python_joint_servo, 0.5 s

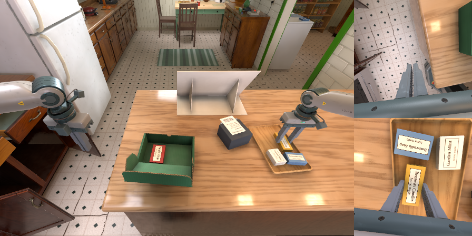R joints 87 53 -112 73 -84 67 -162, 659 -486 29, 0 0 -100, -3 100 0, 45. L joints 100 69 -110 123 -93 79 52, 480 382 143, 0 0 -100, -3 -100 0, 4. Torso joints 846. Base. Camera 138 5 660, 71 5 -70, 7 -100 0
right.servo_j([1.523, 0.919, -1.952, 1.281, -1.473, 1.161, -2.822])
right.gripper.move(0.045)
left.servo_j([1.743, 1.201, -1.916, 2.143, -1.626, 1.382, 0.910])
left.gripper.move(0.004)
torso.move(0.846)
base.move(0.000, 0.000, 0.000)

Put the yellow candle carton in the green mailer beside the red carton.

right.servo_j([1.648, 0.948, -1.928, 1.458, -1.489, 1.284, -2.679])
right.gripper.move(0.042)
left.servo_j([1.743, 1.202, -1.916, 2.143, -1.626, 1.381, 0.910])
left.gripper.move(0.007)
